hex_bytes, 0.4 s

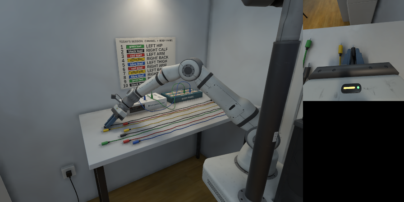R -269 412 812, -68 64 -35, -47 0 89, 13. Base. Camera 427, -1 32 95, 100 4 0

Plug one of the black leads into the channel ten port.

88680271C8047FC7E8FFF800800800
